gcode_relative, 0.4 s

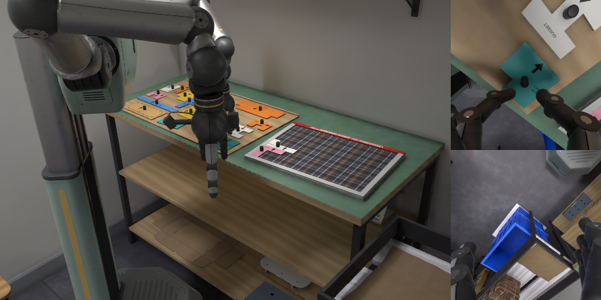R 382 -500 339, 0 0 -100, 0 100 0, 126, tips 0 -75 145, 23 74 147, 0 74 147, -23 74 147. L 394 239 68, 0 0 -100, 100 -6 0, 25, tips 0 22 145, 23 -102 129, 0 -21 146, -23 -96 135. Base. Camera 426 -1391 873, -2 88 -48, 100 -1 -5

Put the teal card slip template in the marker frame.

T1 G91 G1 X0.3 Y0.0 Z-0.1
T2 G91 G1 X-4.1 Y2.0 Z-3.4 A0.0 B-0.2 C-1.6 S25.3
